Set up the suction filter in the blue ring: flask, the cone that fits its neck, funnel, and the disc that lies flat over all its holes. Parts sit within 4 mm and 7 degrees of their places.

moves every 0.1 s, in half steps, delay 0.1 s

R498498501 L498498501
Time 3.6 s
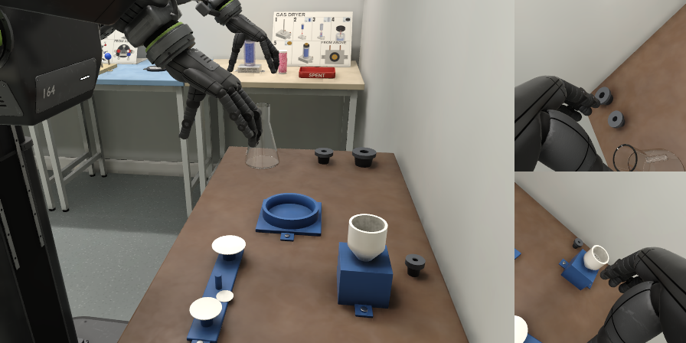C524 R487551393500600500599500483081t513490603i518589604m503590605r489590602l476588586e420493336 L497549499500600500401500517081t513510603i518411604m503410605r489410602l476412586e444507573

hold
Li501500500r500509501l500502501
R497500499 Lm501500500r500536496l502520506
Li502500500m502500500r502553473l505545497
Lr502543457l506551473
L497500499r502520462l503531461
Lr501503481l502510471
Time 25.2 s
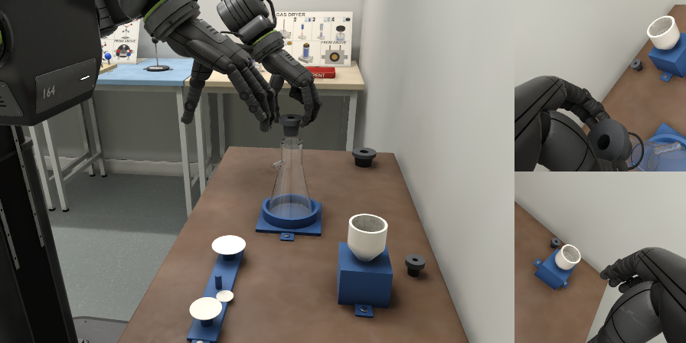C524 R491542379500600500599500483081t513490603i518589604m503590605r489590602l476588586e411496332 L515559435500600500409500542038t514487604i520437605m505436605r492464547l482465543e481498519

L502524499
L501532502
L499534503
L499532503e504514494
L496526501
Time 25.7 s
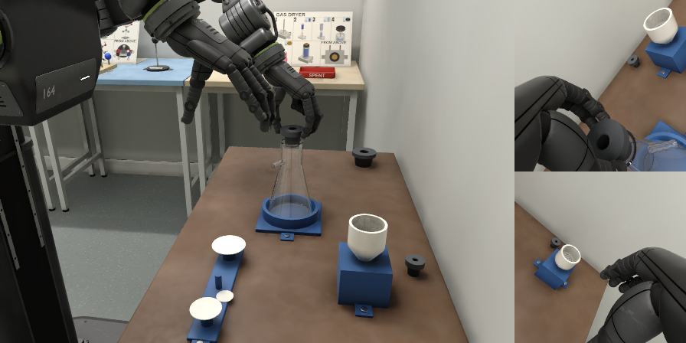C524 R491542379500600500599500483081t513490603i518589604m503590605r489590602l476588586e411496332 L516565435500600500409500542038t513487604i520437605m505436605r492464548l482465543e482501518

L498518501
hold
L499504503
hold
hold
Lt500493499i500503499m499503499
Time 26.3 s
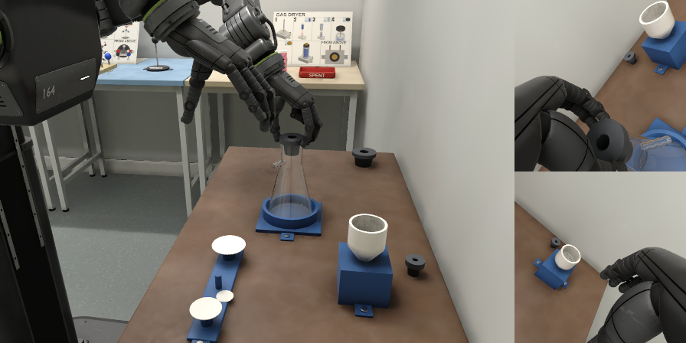C524 R491542379500600500599500483081t513490603i518589604m503590605r489590602l476588586e411496332 L515568435500600500409500542040t513488604i520437605m505435605r492464548l482465543e482503517

Lt500498500i500501500m500501500
Lt500501500i500499500m501500500
Li500499500m501499500
Lt500501500i500498500m500498500
Lt500502500i500497500m500497500
Lt500505500i500493500m500494500r500501501l500501501
L499498503t500505500i500493500r500501504
Lt500503500r500501503l500501504
hold
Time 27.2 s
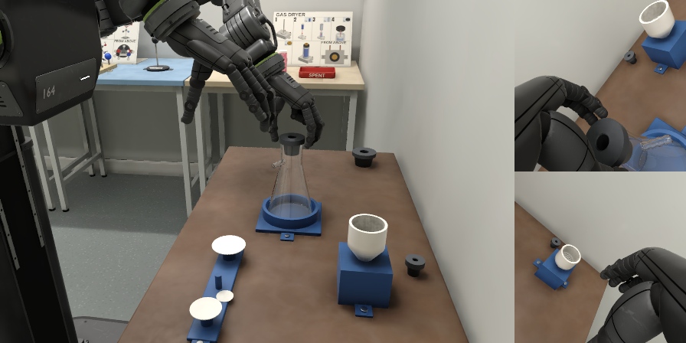C524 R491542379500600500599500483081t513490603i518589604m503590605r489590602l476588586e411496332 L516569435500600500409500542053t513494604i520428605m506428605r492465550l482466544e482503517

Lr500502503
Ll501501503
Lt500499500
Lr500500502l500500501
Ll500500501
Ll500500501
Lr500499501
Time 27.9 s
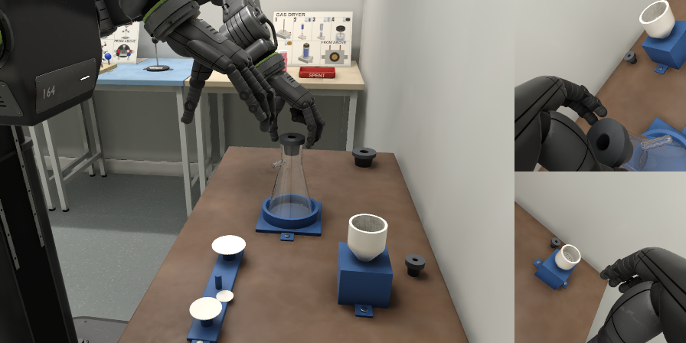C524 R491542379500600500599500483081t513490603i518589604m503590605r489590602l476588586e411496332 L516568435500600500409500542054t513494604i520427605m506428605r492467555l482467549e482503517

hold
Ri501500500r500493501l500499501
Rm501500500r500468497l501483506
Ri502500500m502500500r501447475l505456499
Rr502455458l506448476
Rr501478462l504466460
Rl501490468
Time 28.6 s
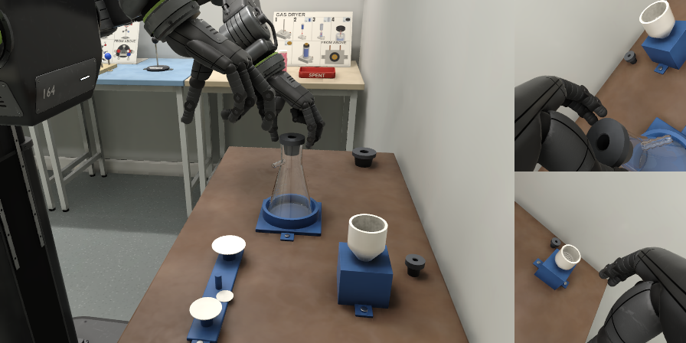C524 R491542379500600500599500483081t513490603i520589604m505590605r491537579l481544584e411496332 L516568435500600500409500542054t513494604i520427605m506428605r492466555l482467550e482503517

Rl500501485
Rr501500498l500500496
R509506503t500505501i500492501m500494500r500500496l500499498 L499486503
R528520503500498500500t500511501m500489500 L499464503
R556536504500496500500t500508501i500494500m500489500e546494516 L498442513500498500500
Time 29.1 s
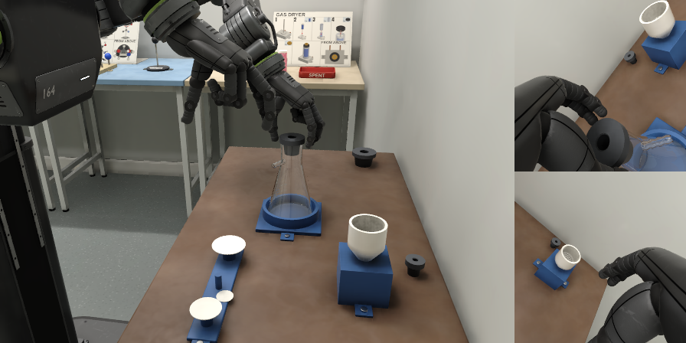C524 R491542379500600500599500483081t513491604i520587605m505588605r492533558l482533551e412496332 L516568435500600500409500542054t513494604i520427605m506428605r492466555l482467550e482503517

R580552505500492500500t500505500i500495500m500495500e566496526 L496432533500496500500
R595562506499492498500t500505500i500497500m500498500e579502533 L493438561500492500500
R602566508499492498500t500519501i500491501m500492500r500501498l501501498e584510537 L491452594500488500500
R604568507499492498500t500504500i500498500m500498500r500501500l501500500e588518542 L490464613500484500500
R604568507499490498500t500497500i500501500m500501500e587526546 L492470625500484500500
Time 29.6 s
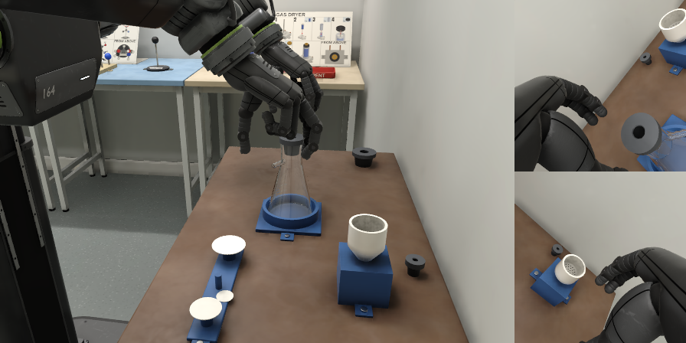C524 R508553380499600500599501488059t513505605i520576606m505576605r491534555l482533550e425496337 L515556443500600500408500538054t513494604i520427605m506428605r492466555l482467550e479496526

R603570505499490498500r500500501l500500501e584532550 L490474628500484500500
R603568505499492498500 L490474628501484502500
R594562504499494496500 L490474626501482502500e438506597
R577550504499494496500 L490474626501482502500e432510593
R554534503 L490474626500482500500e427518590
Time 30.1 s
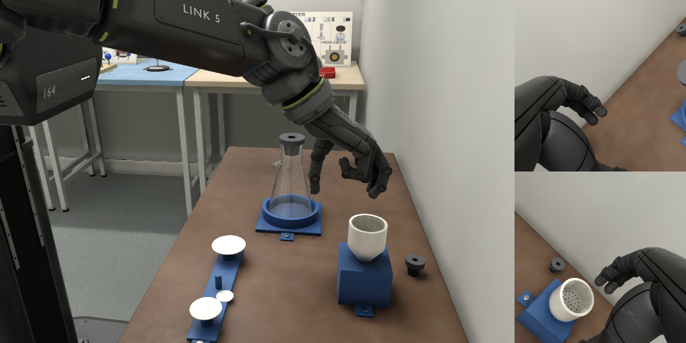C524 R530568381499600500600501494063t513502605i520577606m505577605r491534556l482533550e443502348 L513550470500600499404501527054t513494604i520427605m506428605r492466555l482467550e467496549

L488474627500484500500e424526583
R509506501 L488472627503484501500
R500500500 L489474624503484501500
L492476613503484501500
L493482593500486500500
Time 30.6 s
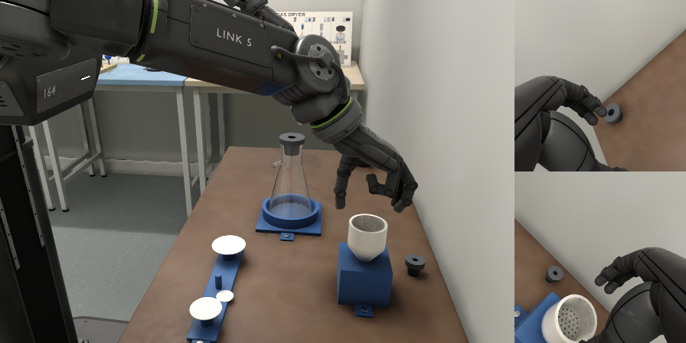C524 R537572382500600500600500496063t513502605i520577606m505577605r491534556l482533550e448506352 L511544497500600499401500514054t513494604i520427605m506428605r492466555l482467550e450502568

L495486565
L495492535
L496496514503498501500
hold
hold
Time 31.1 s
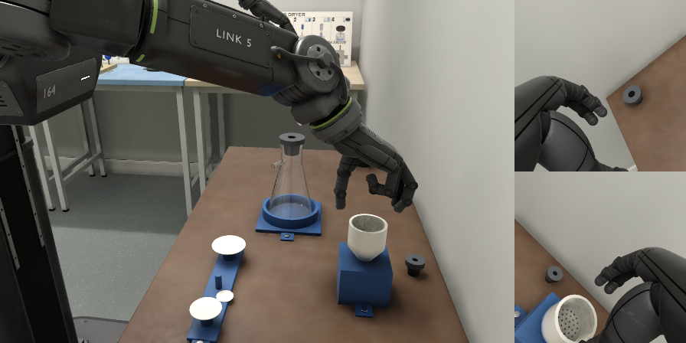C524 R537572382500600500600500496063t513502605i520577606m505577605r491534556l482533550e448506352 L511542511500600499400500508054t513494604i520427605m506428605r492466555l482467550e442507574

hold
hold
hold
L497498497
hold
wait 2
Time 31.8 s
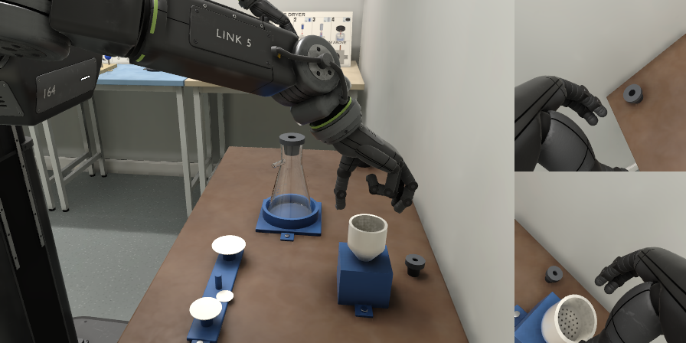C524 R538572382500600500600500496063t513502605i520577606m505577605r491534556l482533550e448506352 L510542511500600500400500508054t513494604i520427605m506428605r492466555l482467550e442507574

hold
R500516500
R503532501
R503546501
R500546500
R498540501
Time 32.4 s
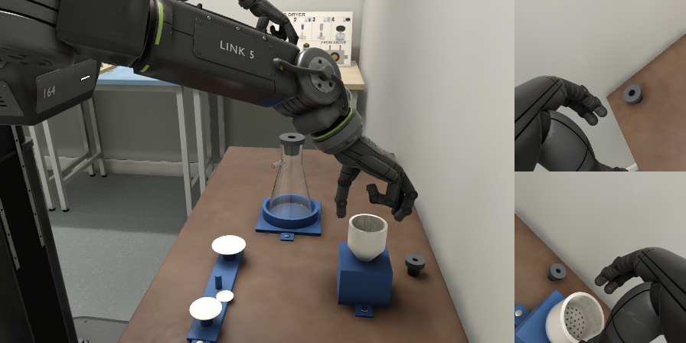C524 R538577382500600500600500496063t513502605i520577606m505577605r491534556l482533550e449509353 L510542511500600500400500508054t513494604i520427605m506428605r492466555l482467550e442507574

R497530499
R498518501
R498508501
hold
Ri500498500m500497500
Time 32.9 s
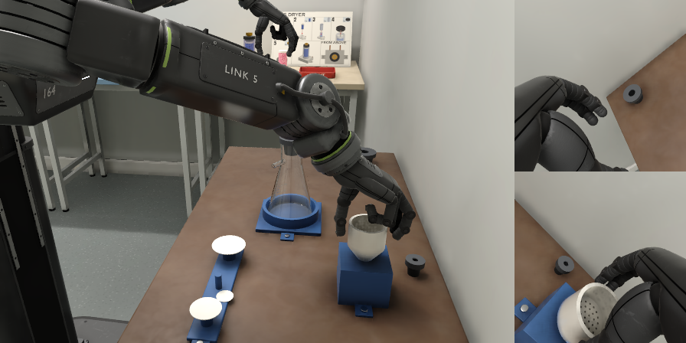C524 R538583382500600500600500496063t513502605i520577606m505577605r491534556l482533550e450512354 L510542511500600500400500508054t513494604i520427605m506428605r492466555l482467550e442507574

Rt500503500i500496500m500495500
Rm500495500
Ri500496500m500495500
Rt500503500i500496500m500495500
Ri500496500m500495500
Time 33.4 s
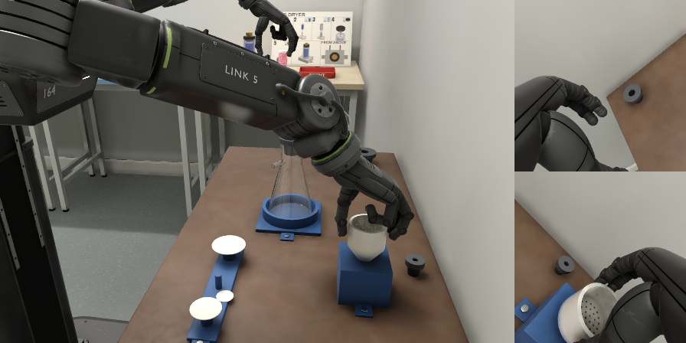C524 R538583382500600500600500496056t513504605i520573606m505572605r491534556l482533550e450512354 L510542511500600500400500508054t513494604i520427605m506428605r492466555l482467550e442507574

Ri500496500m500495500
Rt500503500i500495500m500495500
Rt500498500i500495500m500501500
Ri500495500m500501500
Rt500503500i500499500m500497500
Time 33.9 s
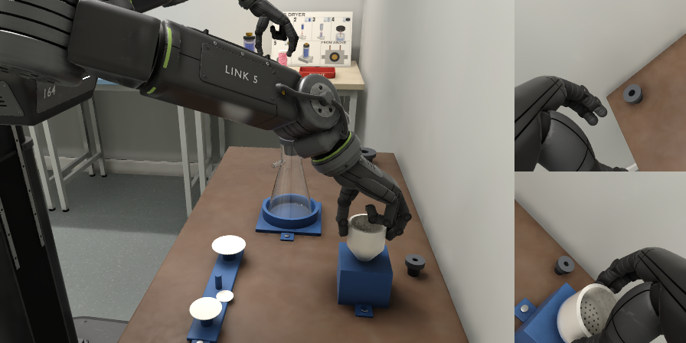C524 R538583382500600500600500496049t513506605i520567606m505567606r491534556l482533550e450512354 L510542511500600500400500508054t513494604i520427605m506428605r492466555l482467550e442507574

Rt500511499i500496499m500493498r500500498l500500498
Rt501518499i499492499m500490498l501500498
Rt501518498i499491498r500500497l501500498
Rt501519498i499490499m500490498l501500498
Rr500500498
Rr500500498l500500498
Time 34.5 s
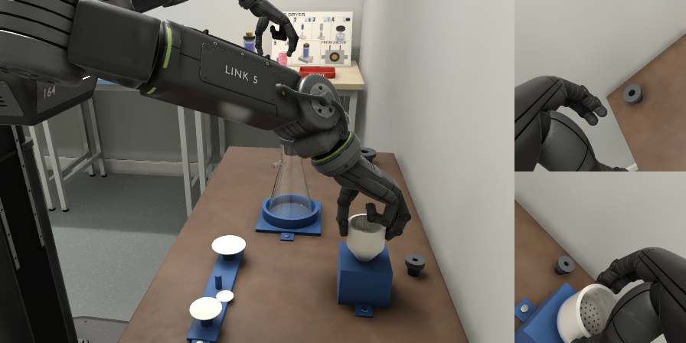C524 R538583382500600500600500496046t513507605i520565605m505565605r491534553l483533547e450512354 L510542511500600500400500508054t513494604i520427605m506428605r492466555l482467550e442507574

Ri499490498r500500498l500500498
hold
Rr500500498l500501498
hold
R497486499
R497462499t500519498r500501498l500501499e496480499
R497436499e493468498
R496416499e491460497
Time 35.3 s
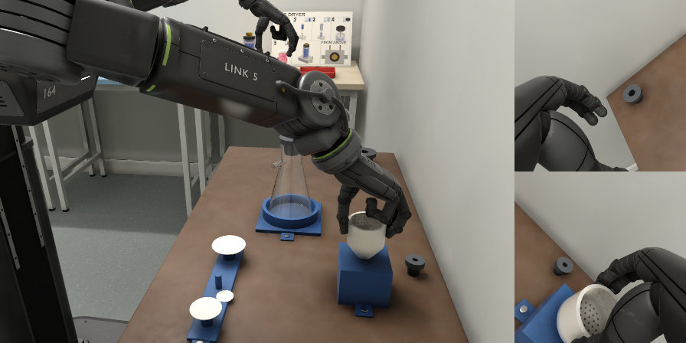C524 R538581382500600500600500496046t513507605i520565605m505565605r492534549l482534544e450511353 L511542511500600500400500508054t513494604i520427605m506428605r492466555l482467550e442507574

R494408506e489458498
R491408516e489460499
R481416538e491458505
R470424567e496456512
R459432592e498452520
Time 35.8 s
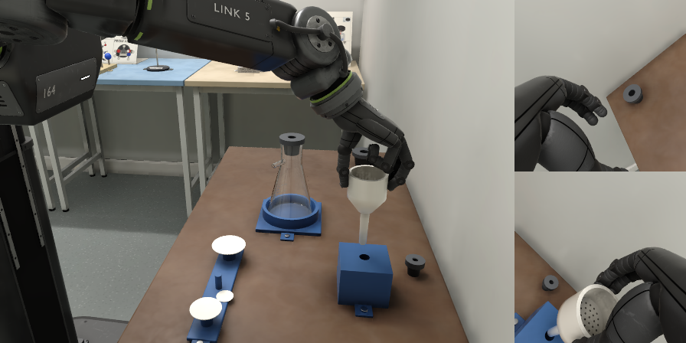C524 R537563384500600500600500496046t512507605i520565605m505565605r492535548l482535543e447502353 L510542511500600500400500508054t513494604i520427605m506428605r492466555l482467550e442507574

R453436605e503450527
R452438607e505452532
R452438607e506452538
R452438607e508454542
R451438605e510454547
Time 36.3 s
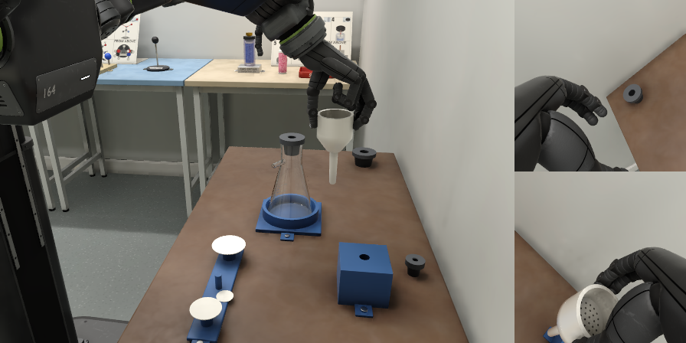C524 R528549406501600499600499496046t512507605i520565605m505565605r492535548l482535543e447491358 L510542511500600500400500508054t513494604i520427605m506428605r492466555l482467550e442507574

R451442605e509456552
R450448608e511460558
R455470598e514472554
R465496577e515484545
R477512550
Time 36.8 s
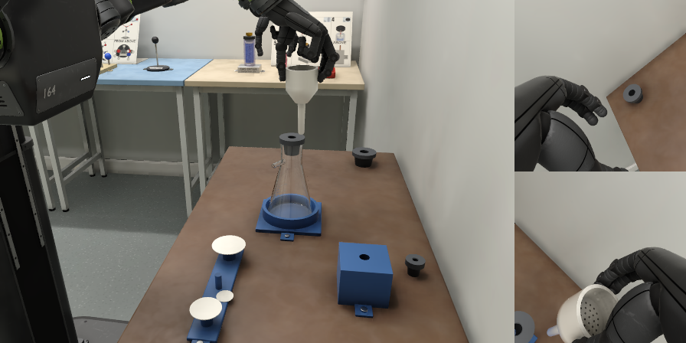C524 R518538429500600499600500496046t512507605i520565605m505565605r492535548l482535543e449481369 L510542511500600500400500508054t513494604i520427605m506428605r492466555l482467550e442507574

R487512523
Rt502519498r500501499l500500499
R496500499
hold
hold
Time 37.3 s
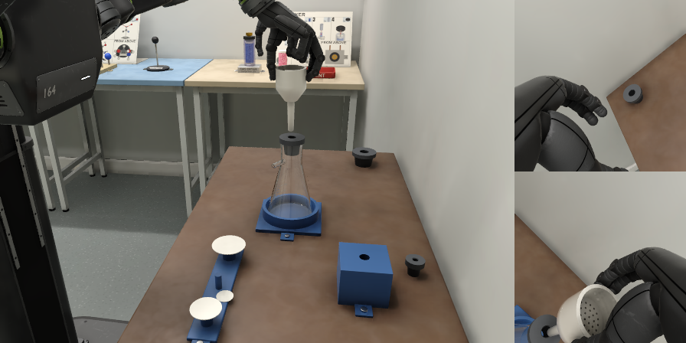C524 R515540435500600499600500496046t513507605i520565605m505565605r492535547l482535543e451481373 L511542511500600500400500508054t513494604i520427605m506428605r492466555l482467550e442507573

R503506501501500502500
R505514503501500504500
R505528503
R502540499
R497550499
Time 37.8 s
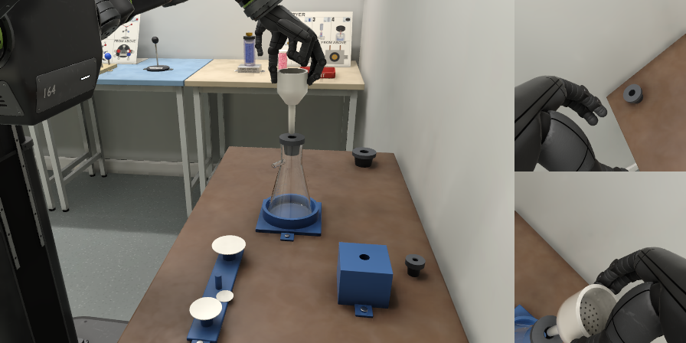C524 R516542436498600500600502496046t513507605i520565605m505565605r492535547l482535542e452482374 L511542511500600500400500508054t513494604i520427605m506428605r492466555l482467550e442507574

R497552499
R497552499e513520506
R497548499
R497538497
R497524497
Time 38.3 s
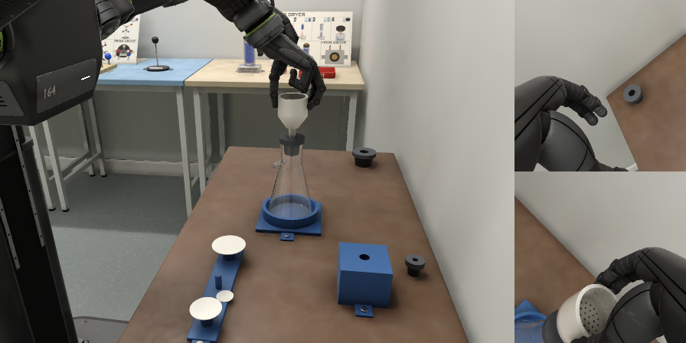C524 R516553436498600500600502496046t513507605i520565605m505565605r492535547l482535542e455487375 L511542511500600500400500508054t513494604i520427605m506428605r492466555l482467550e442507574

R497512499
hold
hold
hold
hold
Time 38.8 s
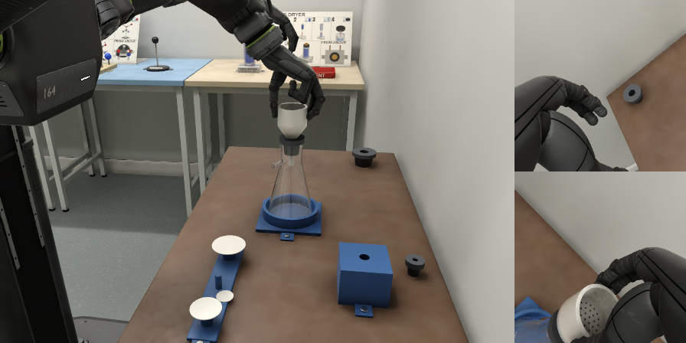C524 R516556436498600500600502496046t513507605i520565605m505565605r492535547l482535542e455488375 L510542511500600500400500508054t513494604i520427605m506428605r492466555l482467550e442507574

Rt500514499i499493499m500493498r500501500
Rt500505500i500498500m500497500r500501500
Rt500499500i500501500m500501500r500499500
Rt500499500i500501500r500499500
Rt500499500i500502500m500502500
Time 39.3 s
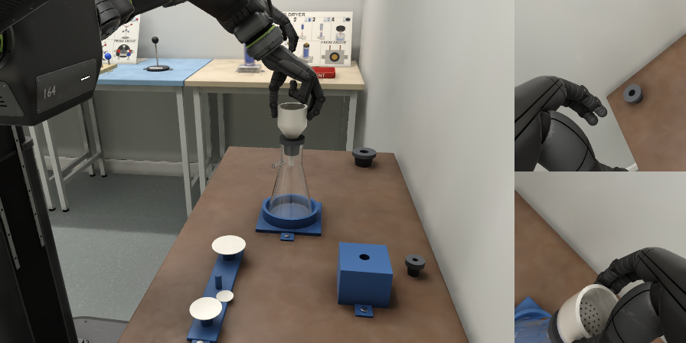C524 R516557436498600500600502496048t513505605i520565605m505566606r492536547l482535542e455488375 L511542511500600500400500508054t513494604i520427605m506428605r492466555l482467550e442507574

Rt500498500i500502500m500502500
Rt500495500i500507500m500508500r500500501l500500501
Ri500508500m500509500r500498502l500499503
Rt500498500m500506500r500499505l501498505
Rt500502500r500499504l500499503
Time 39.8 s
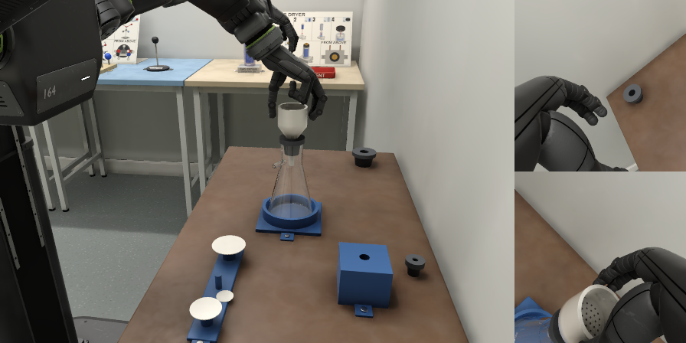C524 R516557436498600500600502496060t513501605i520572605m505573606r492535548l481534544e455488375 L511542511500600500400500508054t513494604i520427605m506428605r492466555l482467550e442507574

hold
Rr500500502l500500501
Rr500500504l501500503
hold
Rr500500502
hold
